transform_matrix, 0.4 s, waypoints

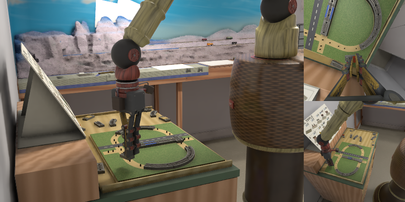R 612 373 86, 0 0 -100, -68 73 0, 7. Base. Camera 595 1295 468, -5 -97 -25, -100 6 -3
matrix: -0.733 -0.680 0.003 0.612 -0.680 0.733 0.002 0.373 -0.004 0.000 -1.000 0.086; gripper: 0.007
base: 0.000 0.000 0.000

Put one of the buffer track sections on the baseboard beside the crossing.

matrix: -0.356 -0.934 0.000 0.522 -0.934 0.356 -0.003 0.282 0.003 -0.001 -1.000 0.085; gripper: 0.000
